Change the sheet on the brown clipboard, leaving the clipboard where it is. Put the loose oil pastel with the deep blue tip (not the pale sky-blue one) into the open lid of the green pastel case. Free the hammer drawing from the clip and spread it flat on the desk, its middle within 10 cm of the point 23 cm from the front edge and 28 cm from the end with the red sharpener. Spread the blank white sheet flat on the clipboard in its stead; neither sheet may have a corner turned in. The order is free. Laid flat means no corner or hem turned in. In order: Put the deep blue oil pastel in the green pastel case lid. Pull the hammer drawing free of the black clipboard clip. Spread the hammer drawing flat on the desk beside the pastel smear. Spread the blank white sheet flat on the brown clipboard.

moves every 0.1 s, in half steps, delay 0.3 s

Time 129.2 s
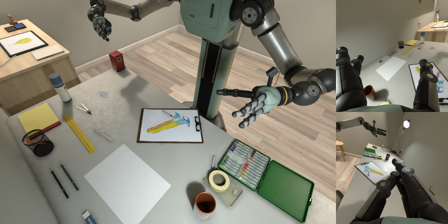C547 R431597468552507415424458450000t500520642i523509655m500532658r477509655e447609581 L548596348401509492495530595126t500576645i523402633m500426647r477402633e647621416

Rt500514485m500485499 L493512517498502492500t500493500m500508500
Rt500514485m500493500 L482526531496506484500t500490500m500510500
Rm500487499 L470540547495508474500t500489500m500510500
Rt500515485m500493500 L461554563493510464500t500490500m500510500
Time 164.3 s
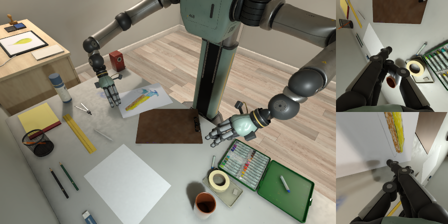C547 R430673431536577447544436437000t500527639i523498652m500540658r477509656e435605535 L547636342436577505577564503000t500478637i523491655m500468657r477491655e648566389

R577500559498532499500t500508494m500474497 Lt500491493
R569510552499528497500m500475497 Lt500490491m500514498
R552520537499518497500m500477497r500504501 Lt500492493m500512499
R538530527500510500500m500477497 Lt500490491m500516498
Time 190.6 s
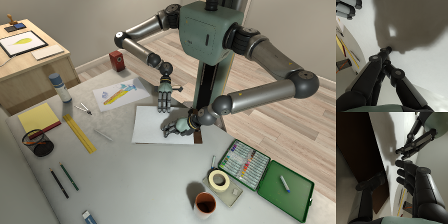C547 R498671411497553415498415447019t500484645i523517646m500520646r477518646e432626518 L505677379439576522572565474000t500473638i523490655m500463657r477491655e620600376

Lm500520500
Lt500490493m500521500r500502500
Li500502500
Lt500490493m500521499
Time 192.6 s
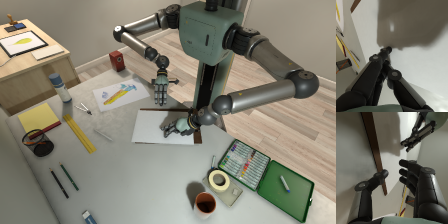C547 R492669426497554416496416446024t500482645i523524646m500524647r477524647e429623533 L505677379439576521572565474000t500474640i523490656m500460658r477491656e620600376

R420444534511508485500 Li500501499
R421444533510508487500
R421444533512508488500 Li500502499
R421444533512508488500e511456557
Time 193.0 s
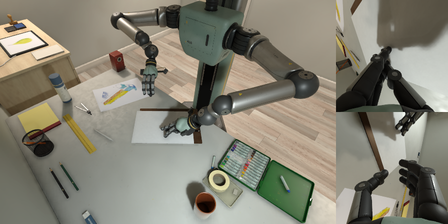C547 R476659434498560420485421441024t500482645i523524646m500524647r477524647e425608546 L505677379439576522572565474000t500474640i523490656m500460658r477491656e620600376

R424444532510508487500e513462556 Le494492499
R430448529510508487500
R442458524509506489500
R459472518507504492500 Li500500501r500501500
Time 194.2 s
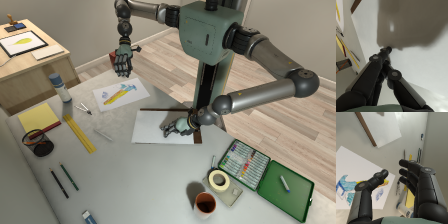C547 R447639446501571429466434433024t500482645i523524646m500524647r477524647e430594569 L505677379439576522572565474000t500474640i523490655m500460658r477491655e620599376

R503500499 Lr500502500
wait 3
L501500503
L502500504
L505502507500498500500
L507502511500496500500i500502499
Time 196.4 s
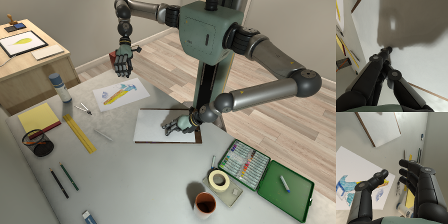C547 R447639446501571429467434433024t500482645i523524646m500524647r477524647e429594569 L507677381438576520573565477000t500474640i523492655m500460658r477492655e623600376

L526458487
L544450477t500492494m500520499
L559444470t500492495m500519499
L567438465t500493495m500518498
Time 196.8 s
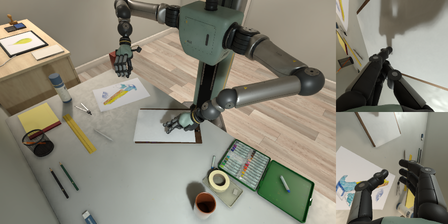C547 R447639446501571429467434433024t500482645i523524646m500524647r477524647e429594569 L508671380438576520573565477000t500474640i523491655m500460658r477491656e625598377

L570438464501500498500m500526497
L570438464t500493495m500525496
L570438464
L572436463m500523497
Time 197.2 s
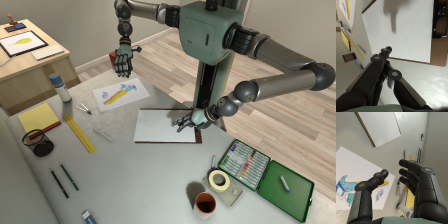C547 R447639446501571429467433433024t500482645i523524646m500524647r477524647e429594569 L521658373438576519573565477000t500475640i523491656m500462658r477491656e636596382

L569440466t500495495m500521498
L559448470t500495494m500520498
L545458475t500495493
L530472485t500494493m500522498
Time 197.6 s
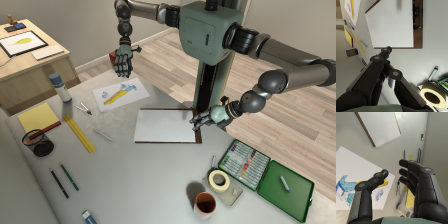C547 R447639446501571429467434433024t500482645i523524646m500524647r477524647e429594569 L537645365438576519573565477000t500474640i523491656m500466656r477491656e646596388

L515486495t500493492m500518499
Lt500492492
Lt500490490m500516499
Lt500490490m500517499
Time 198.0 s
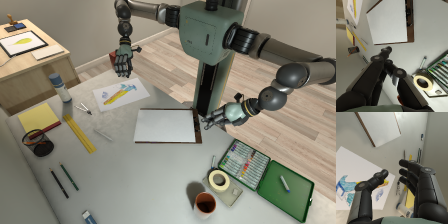C547 R447639445501571429467434433024t500482645i523524646m500524647r477524647e429594569 L546638361439576520573565477000t500477639i523491656m500468657r477491656e649596390

Lt500491490m500515500
Lt500491490m500516500
Lt500489488m500514500
Lt500492491m500513499
Lt500490491m500515498
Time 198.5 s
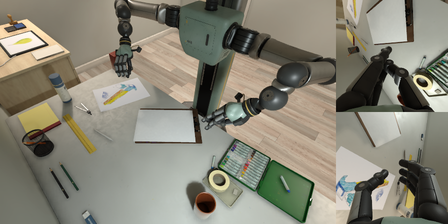C547 R447639445501571429467434433024t500482645i523524646m500524647r477524647e429594569 L546638360439577520573564477000t500478639i523491656m500467658r477491656e649596390

Lt500489490m500514498
Lt500490492m500513498
Lt500489490
Lm500514498
Lt500492492m500513499
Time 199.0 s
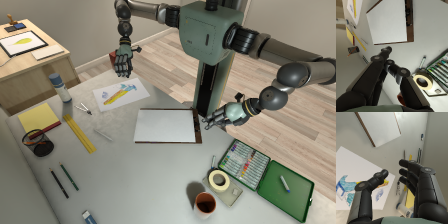C547 R447639445501571429467434433024t500482645i523524646m500524647r477524647e429594569 L546638360439577520573564477000t500479638i523491656m500470657r477491656e648596390

Lt500490491m500515499
Lm500513500
Lt500492492m500515499
Lt500490491m500514499
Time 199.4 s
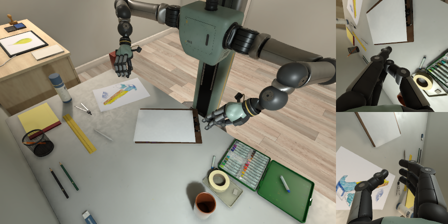C547 R447639445501571429467434433024t500482645i523524646m500524647r477524647e429594569 L546638360439577520573564477000t500478637i523491656m500470657r477491656e648596390

Lt500491492m500513499
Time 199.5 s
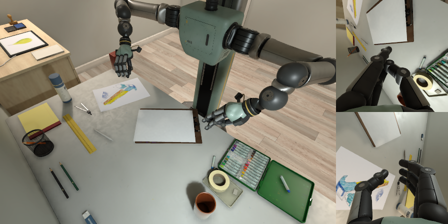C547 R447639445501571429467434433024t500482645i523524646m500524647r477524647e429594569 L546638360439577520573564477000t500478637i523491656m500469657r477491656e648596390

Lt500490492
Lt500491492m500512498
Lt500489491
Lt500491493m500513498
Lt500490492m500515498
Lt500492493m500513499
Lt500491492m500517498
Lt500489489m500513500
Lt500492492
Lm500516498
Lt500491492m500515498
Lm500514498
Lt500490492m500515498
Lt500492493m500513498
done
